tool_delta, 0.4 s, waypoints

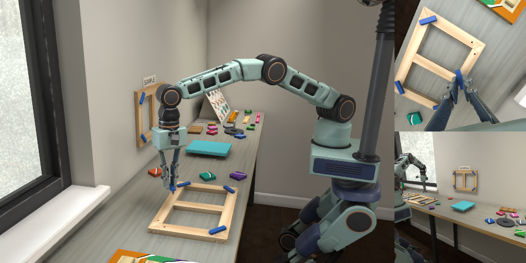R -83 450 955, 0 100 -1, -85 0 -53, 13. Base. Camera 1362, 0 28 96, 100 -1 0

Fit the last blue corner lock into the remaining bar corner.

R500500500500500500494 B492542500
